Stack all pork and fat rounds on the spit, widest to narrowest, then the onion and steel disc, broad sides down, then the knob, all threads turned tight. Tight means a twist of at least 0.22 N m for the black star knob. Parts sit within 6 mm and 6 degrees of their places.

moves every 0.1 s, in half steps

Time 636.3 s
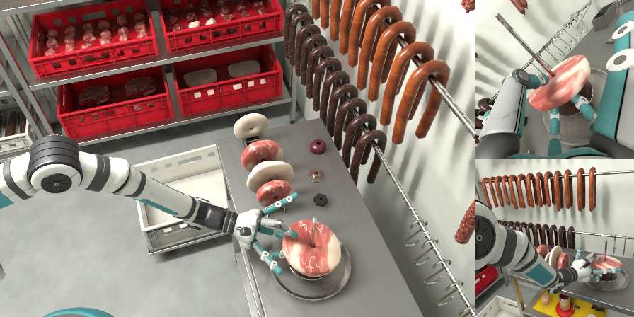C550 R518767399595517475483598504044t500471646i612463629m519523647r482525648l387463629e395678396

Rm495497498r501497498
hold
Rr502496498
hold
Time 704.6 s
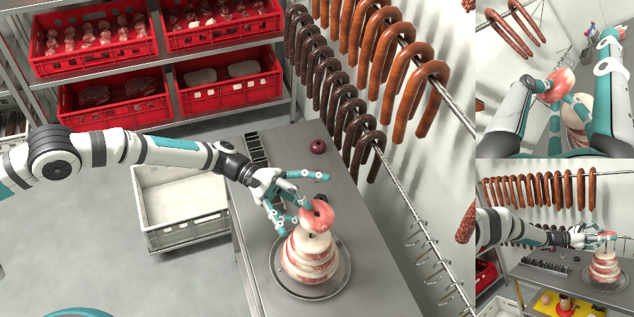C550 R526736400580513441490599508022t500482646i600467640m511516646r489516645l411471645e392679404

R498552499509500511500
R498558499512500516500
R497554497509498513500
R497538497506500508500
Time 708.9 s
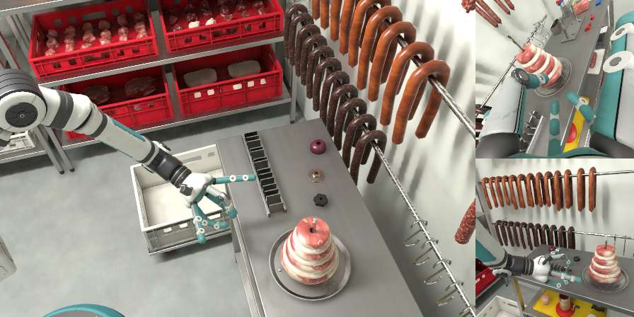C550 R481755413576536447469593520044t500470646i613463629m518525646r482524646l387463629e381649415

B534495500
B538495500
B542495499
B545494499
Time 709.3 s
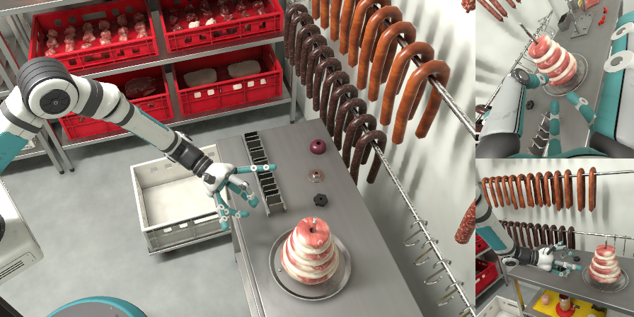C550 R498755422576536446469593520044t500470646i613463629m518525646r482524646l387463629e400649425

B548494500
B550494500
B551494500
B550493500
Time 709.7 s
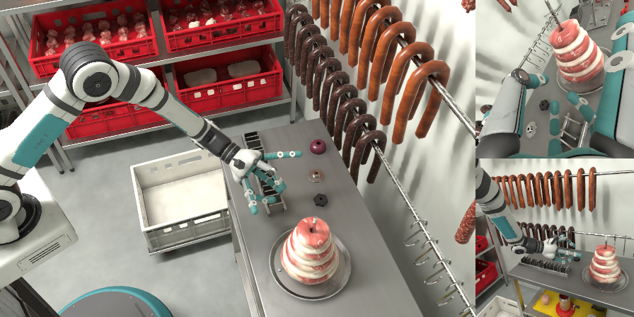C550 R514755432576536446469593520044t500470646i613463629m518525646r482524646l387463629e414649434

B550493500
B549494499
B547494499
B544494500
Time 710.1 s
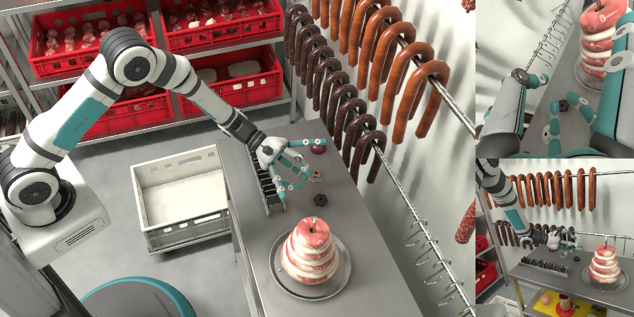C550 R535756444576536446469593520044t500470646i613463629m518525646r482524646l387463629e436649447

B541495500
B537495500
B532496500
B527496500
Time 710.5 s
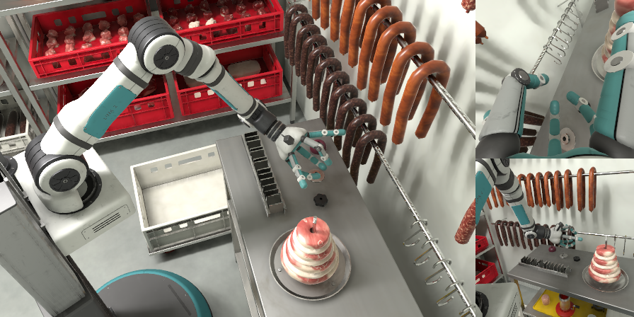C550 R546756450576536446469593520044t500470646i613463629m518525646r482524646l387463629e446649453

B522497500
B516498500
B510499500
hold
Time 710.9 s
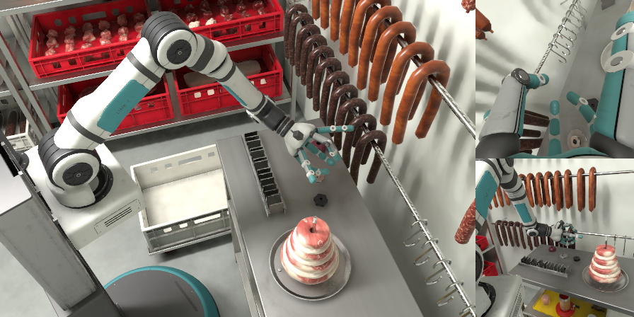C550 R551755454576536446469593520044t500470646i613463629m518525646r482524646l387463629e453649456

hold
hold
Rt500497501i499500501m502502501r499502501l501500501
Rt500482505i492502506m510514504r490514504l507502506
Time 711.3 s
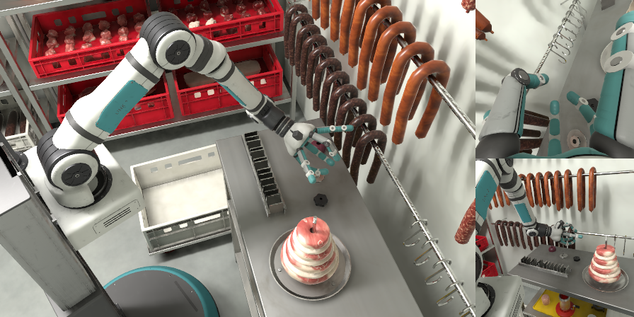C550 R551755453576536446469593520047t500469647i613463629m519525647r482525647l387463629e453649456

Rt500461506i483506513m523531505r477531505l517506513
Rt500450501i476508516m530541501r470541501l524508516
Rt500459496i479507512m526537496r473537496l521507512
Rt500474494
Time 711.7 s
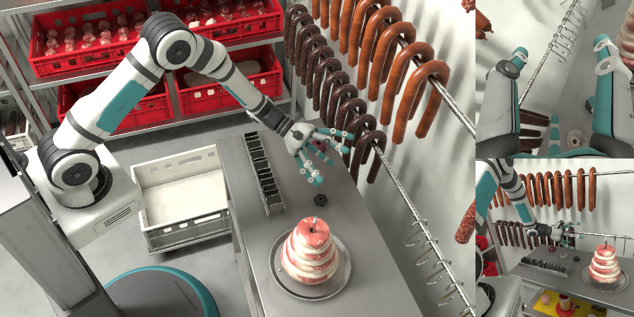C550 R551755454576536446469593520149t500418649i589471645m548567649r452566649l411471645e453649457

Rt500487496
hold
hold
R499502510504498507500t500510500i497501500m499498500r502498500l504501501
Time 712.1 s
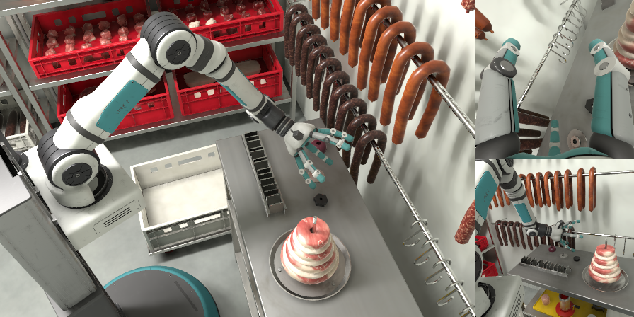C550 R551756454576537447469593520158t500409646i586472646m552573647r447573647l414472646e453649457

R498506522508496517500t500514500i494502500m497495500r504495500l507502501
R497508532510496523500i491503500m495492500r506493500l510503500
R497512541513496528500t500508500i490503500m494491500r506492500l511503500
R498512545516494531500t500506500i490503500m494491500r506492500l510503500
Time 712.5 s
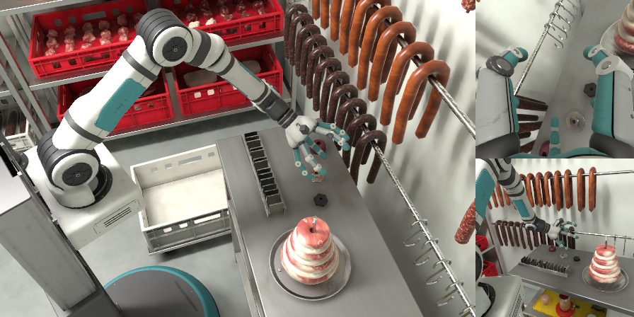C550 R551759463568557454449582527137t500425647i573476647m545562647r455563647l427476647e451646456

R498510545516492531500t500505500i490503500m494491500r506491500l510503500
R499510543517492529500t500504500i489503500m494491500r506491500l510504500
R499510541515494529500t500504500i489504500m494491500r506491500l510504500
R500508537514494526500t500506500i489504500m494492500r506492500l510504500
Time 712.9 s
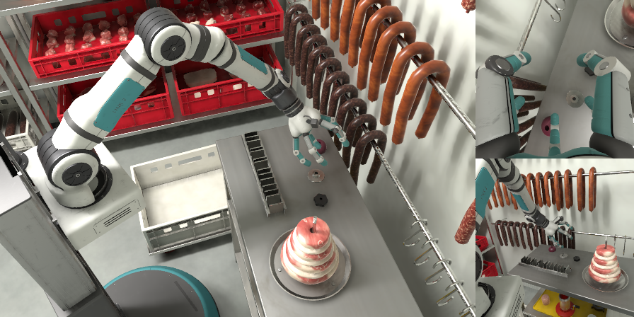C550 R550762472557573463434568532119t500430647i562480647m539553647r461554647l437480647e451646456

R499508535512494524500t500507500i489504500m493491500r506491500l511503500
R499508533512494524500t500508500i489504500m493491500r506491500l511503500
R499508533512494524500t500508500i489504500m493491500r507491500l511503500
R499510533514494525500t500508500i489503500m493491500r507491500l511504500
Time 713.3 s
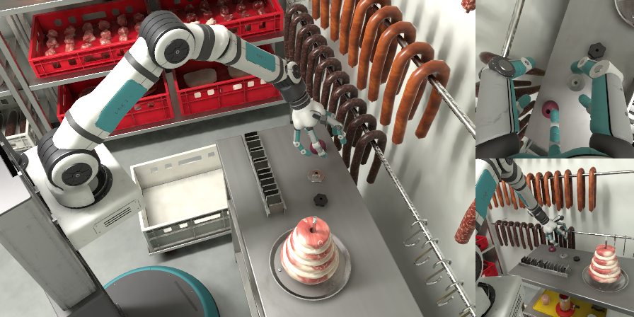C550 R550764480544585472421552534096t500439647i550484647m531543647r468544647l449483647e452648456

R499510533514494525500t500508500i495501500m497495500r507491500l506502500
R499512535514494526500t500508500i495501500m497496500r503496500l505502500
R498512537515494527500t500510500i497501500m497496500r503496500l504501500
R498518539517494529500t500503499i499501499m499498499r501498499l502500499
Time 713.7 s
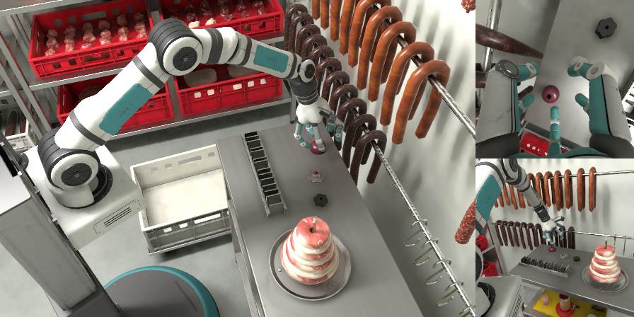C550 R550767489528595483412532535080t500450647i544485647m528538647r473538647l456486647e456653456

R500520539516492531500t500507498i488504497m492490497r508489497l512504497
R501524535516490531500t500502500i499500500m499499500r500499500l501500500
R500526529519490530500t500504500r499501500
R497524518516492525500t500506500i495502499m497496499r502497499l505502499
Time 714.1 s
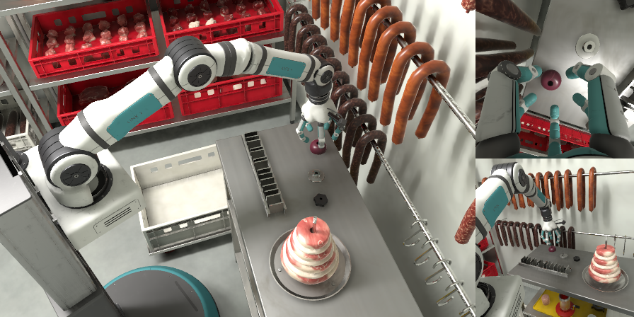C550 R549774497504600497405505530071t500454646i541487646m525535647r475534646l459487646e464668456

R498520508512494518500t500502500i502499500m502502500r498503500l498499500
hold
R498502499501498502500m503504501
hold
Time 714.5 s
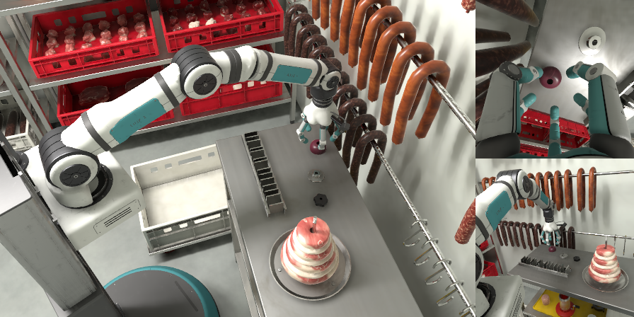C550 R549776498500600500404500528073t500455646i542486646m526536646r474536646l458486646e465671456

hold
hold
R504516507
R508536515
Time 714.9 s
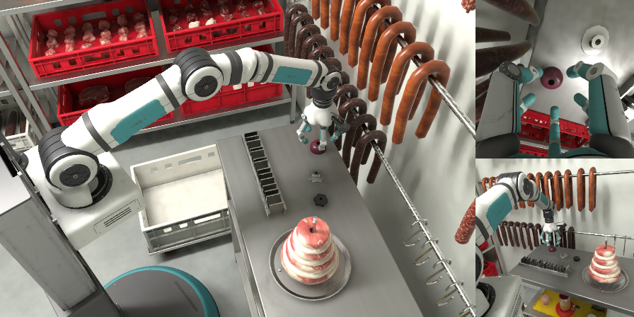C550 R550780499500600500404500528074t500455646i542486646m526536647r473536646l458486646e466676457

R505550512
R503548505
R500542500
R499534498
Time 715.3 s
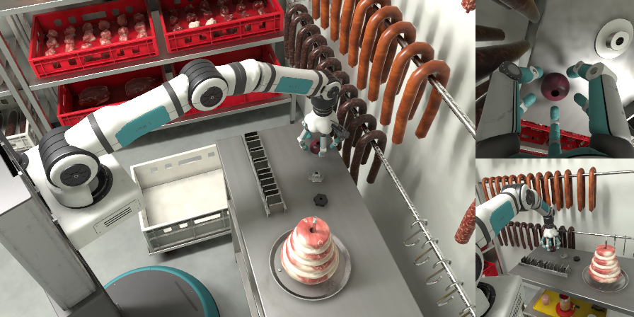C550 R550788500500600500404500528074t500455646i542486646m526536647r473536646l458486646e468682458

R499520498
hold
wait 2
Rt500503500i498501500m498497500r502498500l502501500
Rt500506501i495502501m496494500r504495501l506502501
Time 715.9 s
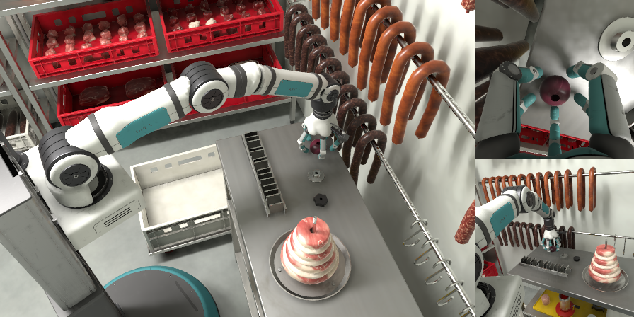C550 R550790500500600500404500528073t500456646i542486646m526536647r473536646l458486646e468684458

Rt500509501i491503501m494492500r506492501l509503501
Rt500511500i489504500m493491500r507491500l511504500
Rt500506500i489504500m497496500r505494500l507503500
Rt500506500i495502500m497496500r504495500l506502500
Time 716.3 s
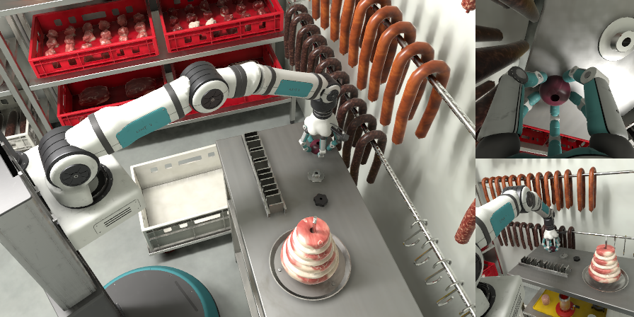C550 R550790500500600500404500528052t500466647i532490647m520527647r480528647l468490647e468684458

Rt500501499i499500499m499498499r501498499l502501499
Rt500508497i491503496m493491496r507491496l510503496
Rt500514494i482506491m488484491r512483491l518506491
Rt500517492i477507489m485480488r515480488l523507489
R499486498500502500500
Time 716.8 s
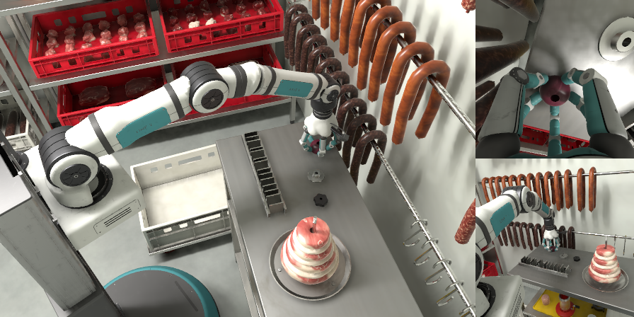C550 R550790500500600500404500529047t500469646i530491646m519525646r481526646l472491646e468684458

R497468497502504501500l520507490
R496448482502508501500m486482490
R497428458501514502500
R496418432499516502500
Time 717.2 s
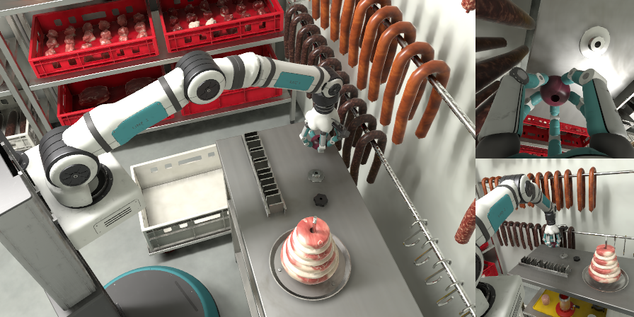C550 R550778494499600501407499536047t500469646i529491646m519525646r481526646l472491645e467675455

R494412415499514502500
R490412406499512502500
R488416399499512504500
R485422396499510502500
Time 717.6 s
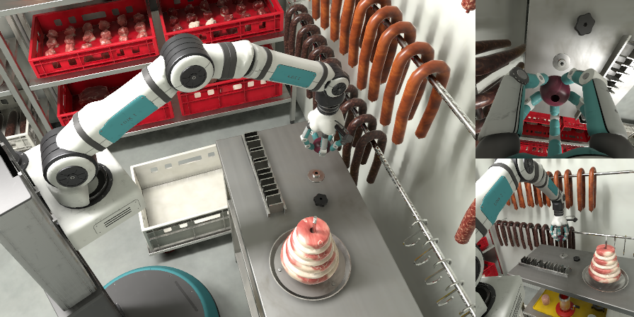C550 R548758471498600501411498545047t500469646i529491646m519525646r481526646l472491645e461651442

R485424396499508502500
R483426394499508502500
R482432391499508502500
R479436388499508502500
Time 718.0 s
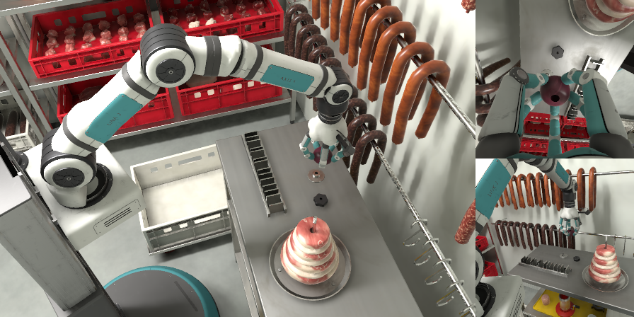C550 R544744448497600502414497550047t500469646i529491646m519525646r481526646l472491645e454638430

R477440386498508499500
R477444386498508499500
R475446385498508499500
R474452383498508499500
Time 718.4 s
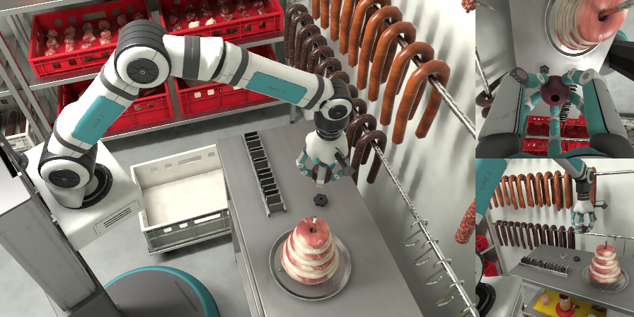C550 R540734426498600501417498555047t500469646i529491646m519525646r481526646l472491645e448631422

R472456382498508499500r516482489
R471462386500508500500
R473470393500510500500
R475482408498510499500
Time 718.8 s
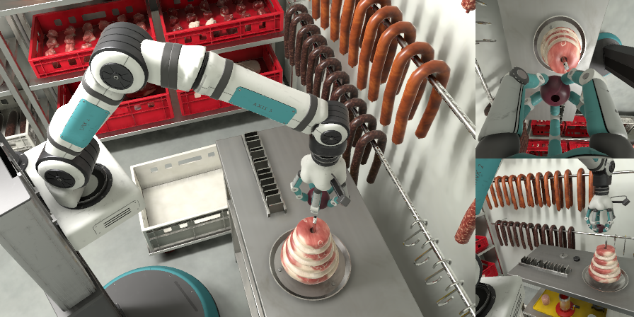C550 R534727402499600501421498561047t500469646i529491646m519525646r482526646l472491645e441626413

R479492432497508497500
R486498459499506498500
R494498484498504499500
hold
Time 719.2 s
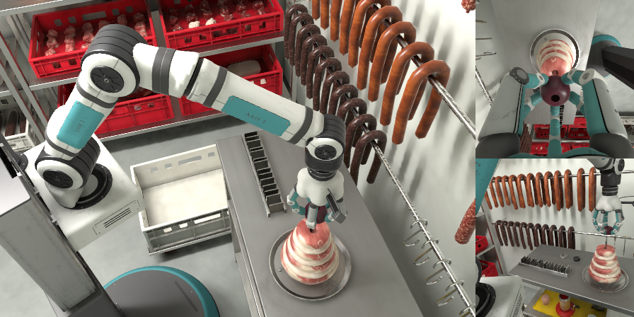C550 R532727395500600500423500564047t500469646i529491646m519525646r482526646l472491645e439625410

R498498501
Rm485483489l519505491
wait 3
R498498501
R497498503
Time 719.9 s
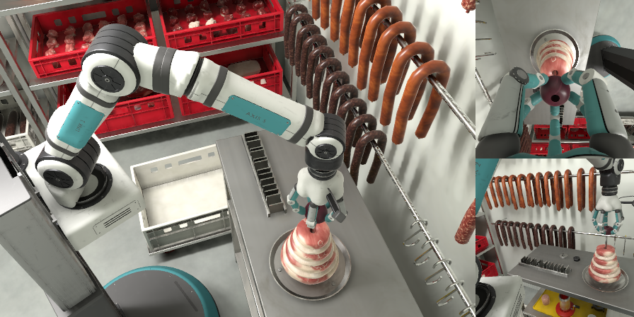C550 R532727395500600500423500564047t500469646i529491646m519525646r482526646l472491645e439625410

hold
hold
hold
R498506499
R498514499
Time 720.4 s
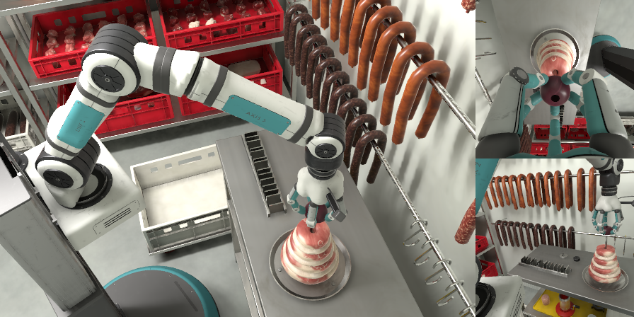C550 R532727395500600500423500564047t500469646i529491646m519525646r482526646l472491645e439625410

R498516501
R498512501
R496512499
R496512499
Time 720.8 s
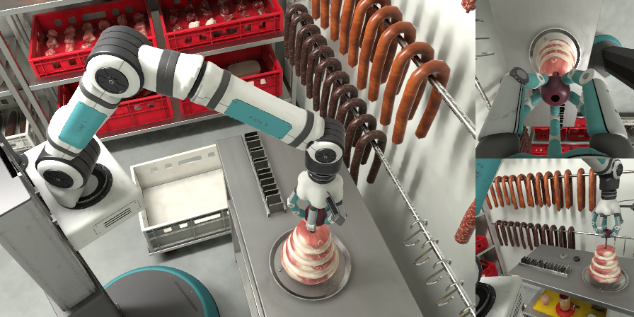C550 R532731395500600500423500564047t500469646i529491646m519525646r482526646l472491645e441626410

R496512499
R498514499
R498526499
R498538499
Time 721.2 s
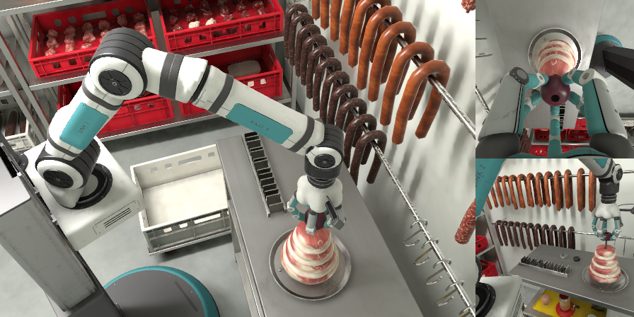C550 R532735395500600500423500564047t500469646i529491646m519525646r482526646l472491645e442627410

R498544501
R496544501
R496538499
R496526499
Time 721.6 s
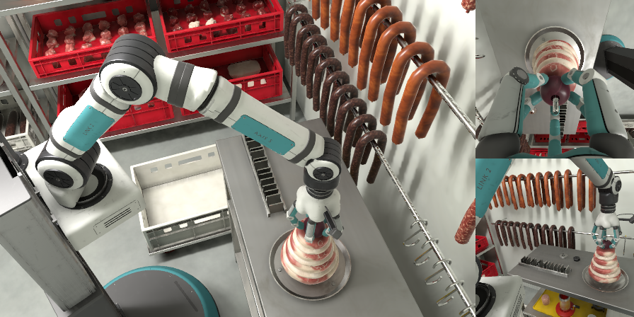C550 R532745395500600500423500564047t500469646i529491646m519525646r482526646l472491645e446630409

R496512499
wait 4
R498500501t500508497i489503496m492491496r509490495l509503497
R498502501t500499500i499500500m500499500r500499500l501500500
Ri501500500m500501500r500501500l499500500
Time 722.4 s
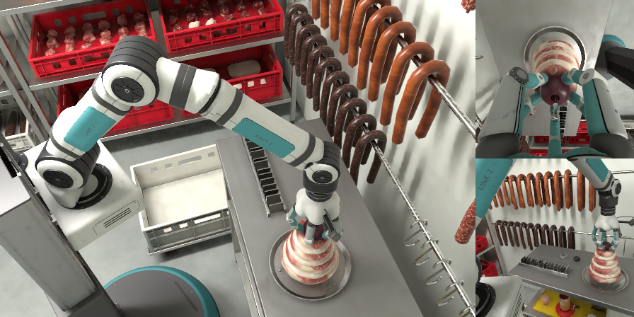C550 R532747395500600500423500564049t500468646i531490646m519526646r481526646l471490646e446630409

Rm500501500r500501500
R498504499t500500499r500501500
R498500499t500499500i500500499m500501500l500500499
R498484499t500495500i504498500m502503500r497504500l496498500
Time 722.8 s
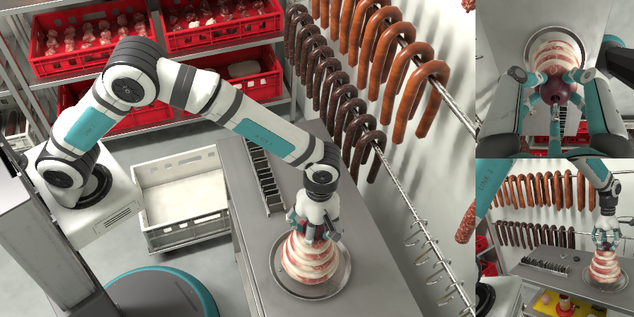C550 R532747395500600500423500564052t500466646i532490646m520527646r480528646l469490646e447631409

R498464499t500493501i506497500m503505500r496506500l492497500
R498434499i506497501m503505500r496505500l492497501
R496418505i504499500r498502500l495499500
R504422538500494500500t500499500i501500500l498500500
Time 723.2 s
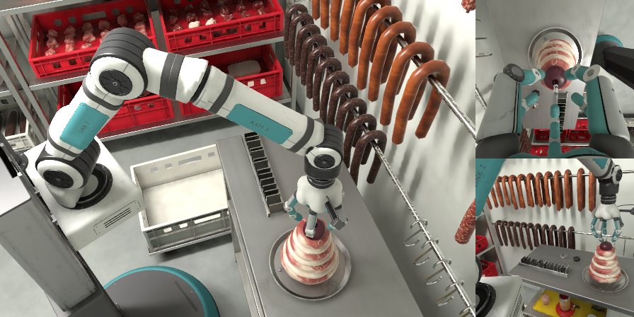C550 R532733396500600500423500563064t500460646i538487646m523532646r477533646l462487646e442627410

R514442576498488501500
R522480603497486503500
R522518616499486502500
R520544615502484501500
